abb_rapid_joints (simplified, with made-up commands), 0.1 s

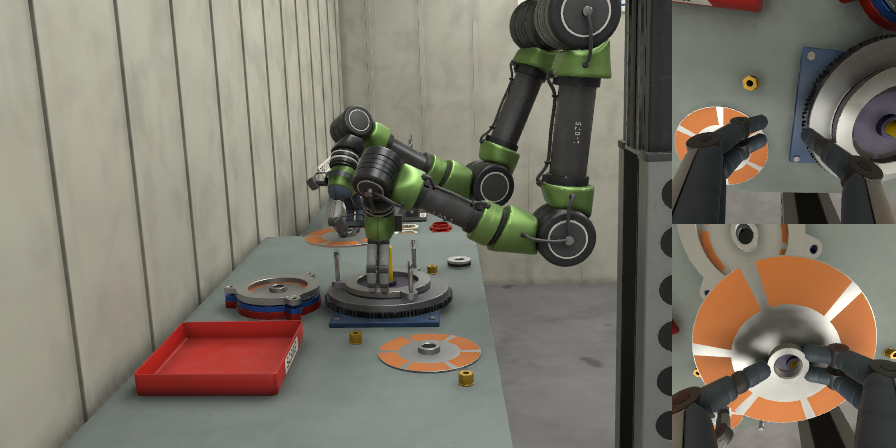R joints -22 17 106 29 -98 137, 520 5 155, -2 -5 -100, -26 -97 5, 30, tips 0 -21 127, 12 26 131, -12 26 131. L joints 6 -2 119 47 -112 103, 439 177 103, 5 -4 -100, 0 -100 4, 36, tips 0 27 145, 12 -26 146, -12 -26 146. Torso joints 673. Base. Camera 301 1611 519, 15 -97 -20, -99 -14 -6
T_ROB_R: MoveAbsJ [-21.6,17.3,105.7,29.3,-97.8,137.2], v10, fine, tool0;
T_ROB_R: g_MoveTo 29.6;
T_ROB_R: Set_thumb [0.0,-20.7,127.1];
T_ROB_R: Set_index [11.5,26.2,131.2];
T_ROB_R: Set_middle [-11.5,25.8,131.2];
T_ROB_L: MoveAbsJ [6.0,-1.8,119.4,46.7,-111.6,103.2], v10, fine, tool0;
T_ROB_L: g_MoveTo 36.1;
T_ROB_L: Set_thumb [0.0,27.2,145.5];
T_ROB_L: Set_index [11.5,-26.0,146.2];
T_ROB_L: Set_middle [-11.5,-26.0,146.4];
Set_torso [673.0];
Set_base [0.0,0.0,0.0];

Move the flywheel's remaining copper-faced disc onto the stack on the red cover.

T_ROB_R: MoveAbsJ [-18.7,26.6,91.8,30.2,-94.8,132.5], v600, fine, tool0;
T_ROB_R: g_MoveTo 15.1;
T_ROB_R: Set_thumb [0.0,-1.7,116.0];
T_ROB_R: Set_index [11.5,8.2,121.3];
T_ROB_R: Set_middle [-11.5,7.4,121.7];
T_ROB_L: MoveAbsJ [6.1,-1.9,119.5,46.7,-111.7,103.2], v10, fine, tool0;
T_ROB_L: g_MoveTo 36.2;
T_ROB_L: Set_thumb [0.0,27.6,145.4];
T_ROB_L: Set_index [11.5,-26.1,146.2];
T_ROB_L: Set_middle [-11.5,-26.1,146.4];
Set_base [0.1,0.0,0.0];
